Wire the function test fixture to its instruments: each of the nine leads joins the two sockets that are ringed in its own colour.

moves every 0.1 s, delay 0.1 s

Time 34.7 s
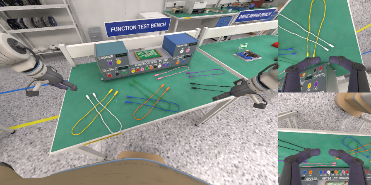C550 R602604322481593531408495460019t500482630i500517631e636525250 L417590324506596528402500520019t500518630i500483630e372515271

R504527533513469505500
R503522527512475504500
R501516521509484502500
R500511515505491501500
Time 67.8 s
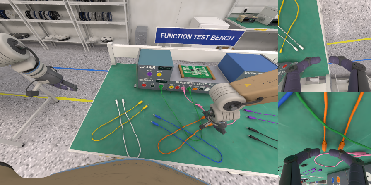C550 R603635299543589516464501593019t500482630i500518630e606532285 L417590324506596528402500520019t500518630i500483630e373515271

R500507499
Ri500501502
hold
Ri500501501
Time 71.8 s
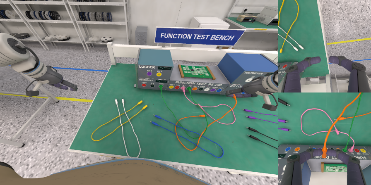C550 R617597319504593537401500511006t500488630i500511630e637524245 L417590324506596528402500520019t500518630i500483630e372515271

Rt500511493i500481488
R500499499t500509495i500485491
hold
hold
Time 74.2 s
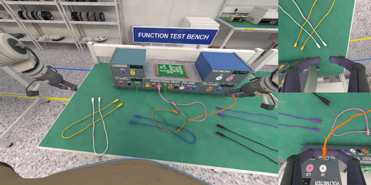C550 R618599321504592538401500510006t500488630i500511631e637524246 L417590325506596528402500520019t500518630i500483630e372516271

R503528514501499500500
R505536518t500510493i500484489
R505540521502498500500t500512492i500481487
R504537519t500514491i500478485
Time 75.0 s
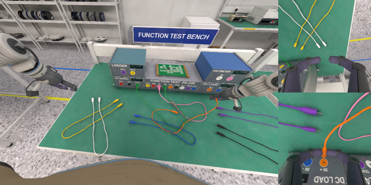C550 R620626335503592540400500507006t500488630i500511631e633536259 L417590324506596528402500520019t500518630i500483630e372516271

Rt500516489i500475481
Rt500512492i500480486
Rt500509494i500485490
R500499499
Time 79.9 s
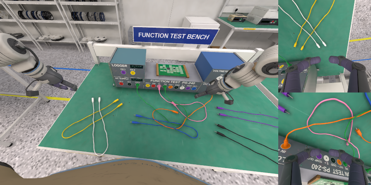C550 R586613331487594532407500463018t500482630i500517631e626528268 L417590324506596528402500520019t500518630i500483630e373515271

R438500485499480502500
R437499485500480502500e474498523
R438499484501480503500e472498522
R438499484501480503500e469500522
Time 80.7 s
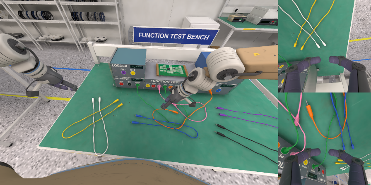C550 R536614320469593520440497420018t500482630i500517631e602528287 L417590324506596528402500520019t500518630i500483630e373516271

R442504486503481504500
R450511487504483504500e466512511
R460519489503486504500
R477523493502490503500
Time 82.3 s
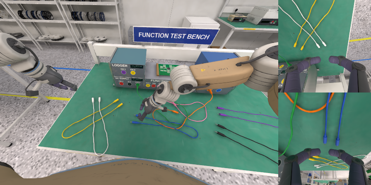C550 R502625312455589511476500403018t500482630i500517631e582538294 L418590324506596528402500520019t500518630i500483630e373515271

R499521499
R500526498
R500523498
R500519498
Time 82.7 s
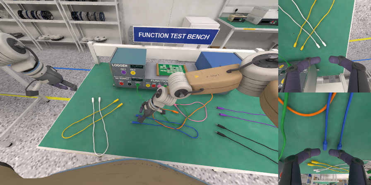C550 R502633312455589511476500403018t500482630i500517631e581544294 L418590324506596528402500520019t500518630i500483630e373515271

R501513499
R501507499
hold
Ri500501500
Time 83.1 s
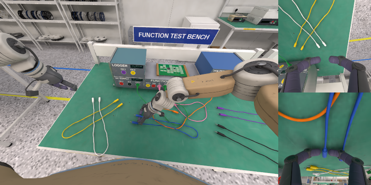C550 R501638312455589511476500403017t500483629i500516630e580548294 L417590324506596528402500520019t500518630i500483630e373515271

Rt500499501
hold
Rt500501501i500499501
Rt500504501i500496501
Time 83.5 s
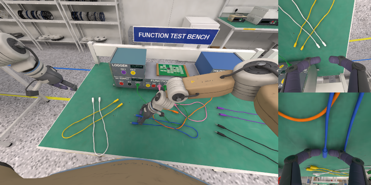C550 R501638312455589511476500403017t500483629i500517630e580548294 L418590324506596528402500520019t500518630i500483630e373515271

R501500498
Rt500503501i500496501
Rt500503501i500496501
Rt500502498i500493497
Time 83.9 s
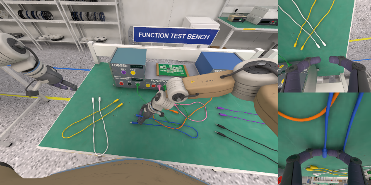C550 R501638312455589511476500403010t500487630i500513630e580548294 L418590324506596528402500520019t500518630i500483630e373515271

Rt500509493i500483489
Rt500516488i500475480
Ri500475481
R502499499t500518488i500473480
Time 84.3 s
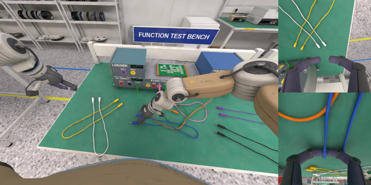C550 R501638312455589511476500403007t500488628i500511629e580548294 L418590324506596528402500520019t500518630i500483630e373515271

hold
hold
Rt500517488
R501498499
R501497499
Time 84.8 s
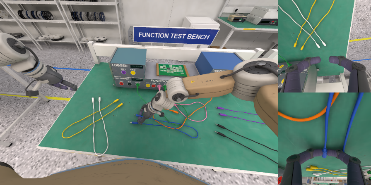C550 R501638312455589511476500403007t500488629i500512630e580548294 L418590324506596528402500520019t500518630i500483630e373515271

R501490499
R502480499t500514491i500477484e500485501
R503467499499504500500t500510494i500482489e503473500
R504455499498508499500t500507496i500486492e503467499 Le501497501
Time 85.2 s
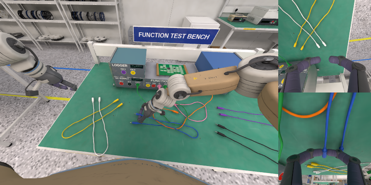C550 R502633312455589511476500403007t500488629i500512630e581545294 L418590324506596528402500520019t500518630i500483630e373515271

R510443499497511497500
R517439499497512497500t500509494i500485490
R525434502497514497500t500511493i500482488
R531438502497514497500t500513492i500479486
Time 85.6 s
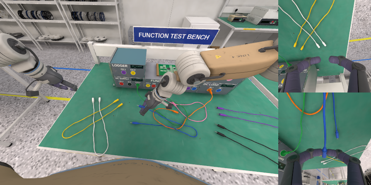C550 R507610312460590515460498408007t500488629i500511630e585529293 L418590324506596528402500520019t500518630i500483630e373515270

R535440502497514497500t500515490i500476483e522459480
R538439503497514497500t500517489i500474480e523459476
R543445503497514497500t500518487i500473478e526466474
R550454503498514498500e529476473
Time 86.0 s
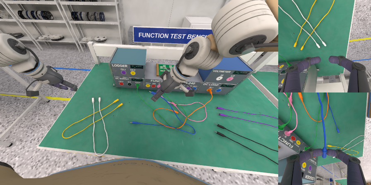C550 R522585314467592519442496419007t500488629i500511630e594512284 L417591324506596528402500520019t500518630i500483630e373515271

R558467505498514498500e534487473
R564480506498514498500e535495474
R567491506498514498500
R569496505499515498500
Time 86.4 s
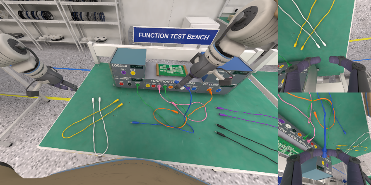C550 R546574317473594523427496432007t500488629i500511630e609506273 L417591324506596528402500520019t500518630i500483630e373515271

R570499505499515497500e529503472
R569499505499514497500e524501472
R569501506500515498500e521501472
R568504506500515498500e519505476
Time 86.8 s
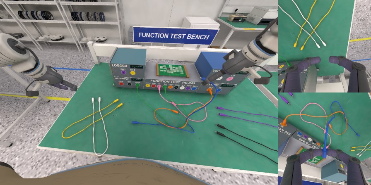C550 R575573319481594527414497449007t500488629i500511630e622507260 L417590324506596528402500520019t500518630i500483630e373515271

R567513506501515498500e519512481
R563523505501515498500e518519487
R557534504501515499500
R552543504501515499500
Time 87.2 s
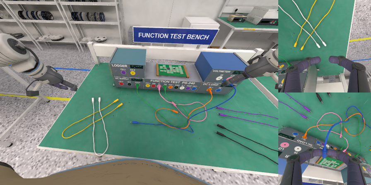C550 R602581322488594531405498469007t500488629i500511630e630512251 L417590325506596528402500520019t500518630i500483630e373515271

R547548504502514498500
R546551504502514498500
R543551505502515499500e509532499
R541552507503515499500e506530502
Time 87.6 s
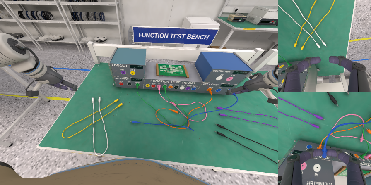C550 R622601324495594534401499489007t500488629i500512630e636524248 L417590325506596528402500520019t500518630i500483630e373515271

R533549511503513499500
R524545515503512499500
R514536517503509499500
R505526516502505499500
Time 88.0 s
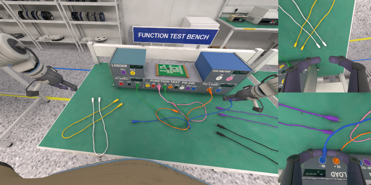C550 R635621329502593536400499507007t500488629i500512630e637535252 L417590324506596528402500520019t500518630i500483630e372515271

R501515511
R499506504501501500500
Rt500515490i500475481
Rt500512492i500479485
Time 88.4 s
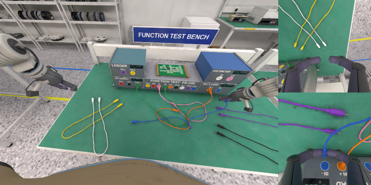C550 R636627333504593537401500510007t500488629i500512630e635538257 L417590324506596528402500520019t500518630i500483630e373515270

Rt500508495i500484490
Rt500507496i500486491
hold
R498498499
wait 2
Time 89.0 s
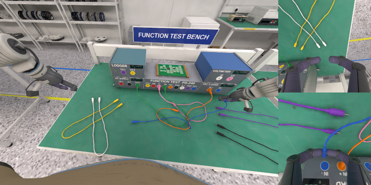C550 R636627333504593538401500510007t500488629i500511630e635539257 L417590324506596528402500520019t500518630i500483630e372515271

hold
R500496508503499500500
R500494517506498499500
R500496519
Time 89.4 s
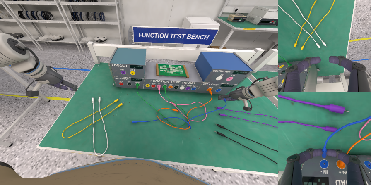C550 R635627336503591540400499510007t500488629i500511630e635539257 L417590324506596528402500520019t500518630i500483630e372515271

R500499517
R500500513501500500500
R500500511
R501499508
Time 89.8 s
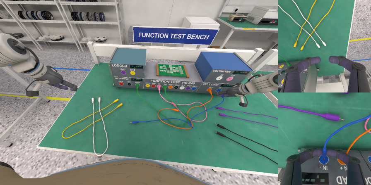C550 R636627343504590543400500509007t500488629i500511630e632540262 L417590324506596528402500520019t500518630i500483630e373515270

R501499507
R501499506
R500498505
R500498504
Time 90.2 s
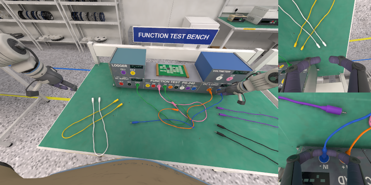C550 R636627346503590543400500509007t500488629i500511630e630541265 L417590324506596528402500520019t500518630i500483630e373515271

R501498505t500509495i500483489
R501498505t500511493i500481486
R500497505t500513492i500478484
R500497505t500515490i500476481
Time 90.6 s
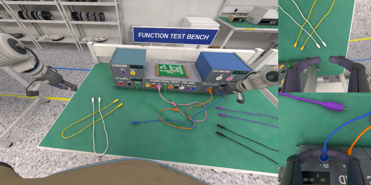C550 R636627348503590543400500509007t500488629i500511630e628541267 L417590325506596528402500520019t500518630i500483630e373515271

R500498505t500517489i500474479
R500498506t500517488i500472477
R501497506
R501497506
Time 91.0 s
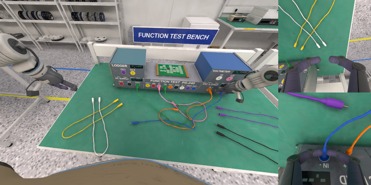C550 R637627349503590542400500509007t500488629i500512630e627541269 L417590325506596528402500520019t500518630i500483630e373515271

R501497508
R501498508i500472479
R501498507
R500498504
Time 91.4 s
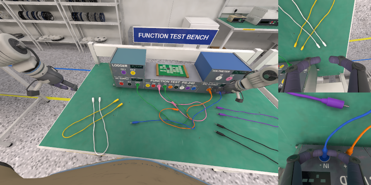C550 R637628350504591542400500509006t500489628i500512630e627542270 L417590325506596528402500520019t500518630i500483630e373515272

R500497502
R500497501
hold
hold
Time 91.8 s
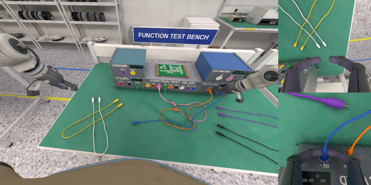C550 R637627349504590543400500509006t500488629i500512630e627542269 L417590325506596528402500520019t500518630i500483630e373515271

R501498500t500513492i500478485
R502499499t500505497i500491496
Rt500499500i500501500
R502498499t500496500i500503500
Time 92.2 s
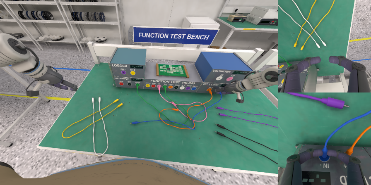C550 R637627349503590543400500509007t500488629i500512630e628542268 L417590325506596528402500520019t500518630i500483630e373515271

R501496498t500494500i500504500
R500493497t500496500
R498488492e503490495
R495484486i500501500
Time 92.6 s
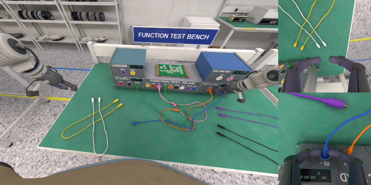C550 R637626348504590543400500509016t500483629i500516630e628541267 L417590324506596528402500520019t500518630i500483630e372515270

R488476479t500499501i500501500
R478472473500499500500
R463475474
R450483480500498500500
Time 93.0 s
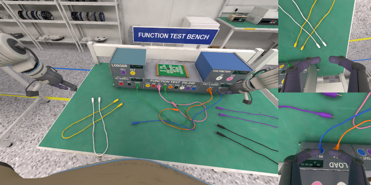C550 R630616339504590544400500508018t500482630i500517630e633535259 L417590324506596528402500520019t500518630i500483630e372515271

R442491487
R439497491500498501500e489493517
R439499492500498501500e484492523
R440499492501498500500e480493527
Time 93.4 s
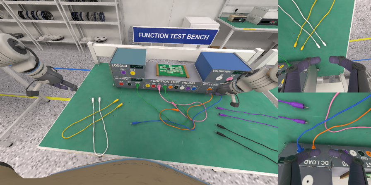C550 R606614335502590544400500506018t500482630i500517630e633532259 L417590325506596528402500520019t500518630i500483630e373515271

R439499492e474494532
R438500492e468493535
R439502493500498501500
R443505494
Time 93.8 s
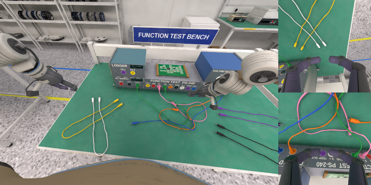C550 R581614332502589545400500504018t500482630i500517630e622528272 L417590324506596528402500520019t500518630i500483630e373515271

R453513494501499500500
R464520495501499500500
R481523496
R493520497
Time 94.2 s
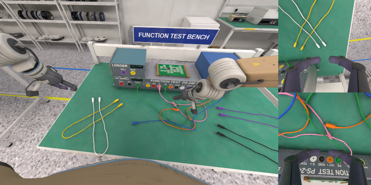C550 R563620330501589546400500502018t500482630i500517630e608531284 L417590324506596528402500520019t500518630i500483630e373515270

R500512498
hold
hold
hold
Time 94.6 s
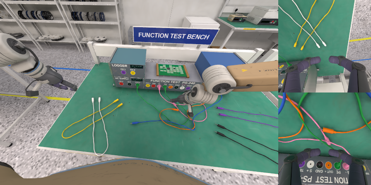C550 R562625330501589546400500502018t500482630i500517630e606535286 L417590324506596528402500520019t500518630i500483630e373515270

hold
hold
R502499499
hold
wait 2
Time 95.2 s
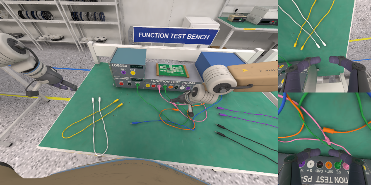C550 R562625330501589546400500502018t500482630i500517630e606535286 L417590324506596528402500520019t500518630i500483630e373515270

R500489498e498491500
R500481497500502501500e498485499
R499483497498509501500
R499491497496517501500
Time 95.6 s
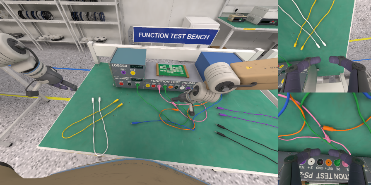C550 R562621330501589546400499503018t500482630i500517630e606532285 L417590324506596528402500520019t500518630i500483630e373515270

R498495495496525502500
R497497493496531502500e465489512
R496501492496534501500e457486512
R497503493497537500500e453490511
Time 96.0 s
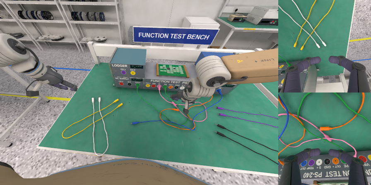C550 R561619328512591539407498535018t500482630i500517630e596528289 L417590324506596528402500520019t500518630i500483630e373515270

R498504493499537499500e455494508
R498504493500537498500e456498506
R498504494501532498500e461502504
R498505495502525498500e471507503
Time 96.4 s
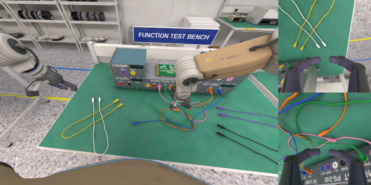C550 R560621325531592524438500578018t500482630i500517630e578525293 L417590324506596528402500520019t500518630i500483630e373515271

R499507495502517498500
R500508494501509499500
R500506496
hold
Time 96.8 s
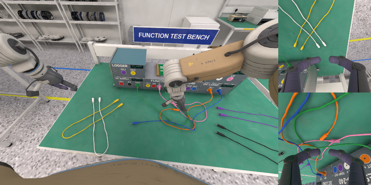C550 R560625323539591517461500592018t500482630i500517630e570528294 L418590324506596528402500520019t500518630i500483630e373515271

R501499499500500500500
hold
R501500498t500498500i500502500
R501510498
R502520499500499500500i500502500
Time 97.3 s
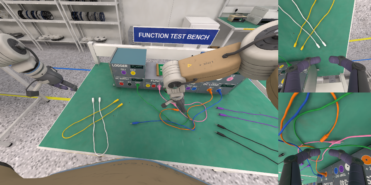C550 R560626323539591517461500592019t500482630i500517630e570529294 L418590324506596528402500520019t500518630i500483630e373515271

R502524499500498500500
R501523499
R501519499501499500500
R501513498
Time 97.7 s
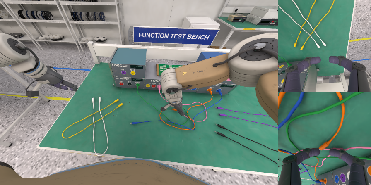C550 R560635323539591517460500591022t500480630i500519631e568536295 L418590324506596528402500520019t500518630i500483630e373515270

R501506498
R501501499
Rt500500501
hold
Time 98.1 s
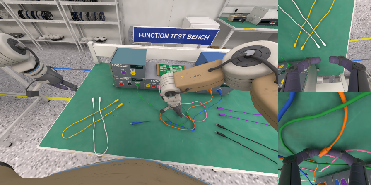C550 R560639323539590518459500591022t500480629i500519630e568539295 L418590324506596528402500520019t500518630i500483630e373515271

Ri500500501
hold
Rt500504501i500496501
hold
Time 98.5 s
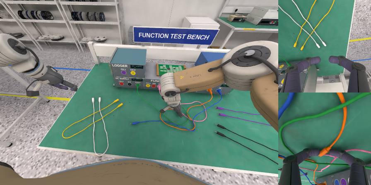C550 R560639323539590518459500591022t500480630i500519630e568539295 L418590324506596528402500520019t500518630i500483630e373515271

R501500498t500504500i500495500
Rt500503500i500495500
Ri500495500
Rt500503500i500495500
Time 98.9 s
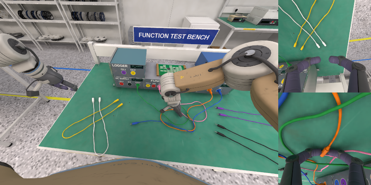C550 R560639323539590518459499591014t500485630i500516630e568539295 L418590324506596528402500520019t500518630i500483630e373515271

Rt500502498i500494497
Rt500510494i500482490
Rt500517489i500474481
hold
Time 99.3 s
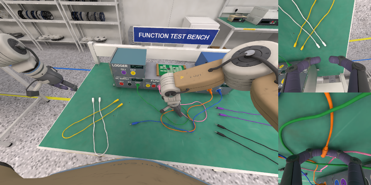C550 R560639323539590518459500591008t500487629i500512629e568539295 L418590324506596528402500520019t500518630i500483630e373515271

Rt500517489i500475483
Rt500518487i500474481
hold
hold
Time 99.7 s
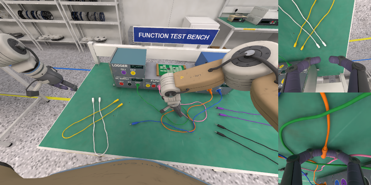C550 R560639323539590518459500591006t500488629i500511629e568539295 L418590324506596528402500520019t500518630i500483630e373515271

R501499499t500517489i500475483
Rt500513492i500480488
Rt500510495i500484492
R500498498t500509495i500487493
R499496497i500485492
